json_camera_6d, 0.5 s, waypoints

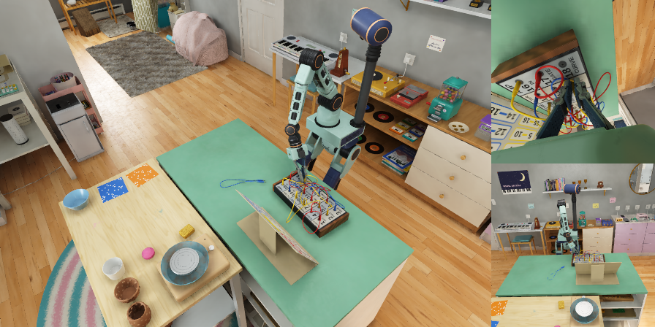R 315 76 1735, 25 92 29, 90 -34 27, 8. Base. Camera 1342, -6 -73 -68
{"arm": {"position": [0.315, 0.076, 1.735], "rotation": [-0.348, -0.196, 0.917, 0.902, -0.336, 0.270], "gripper": 0.008}, "base": [0.000, 0.000, 0.000]}

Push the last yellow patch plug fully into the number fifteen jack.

{"arm": {"position": [0.314, 0.067, 1.726], "rotation": [-0.349, -0.193, 0.917, 0.903, -0.332, 0.273], "gripper": 0.000}, "base": [0.000, 0.000, 0.000]}
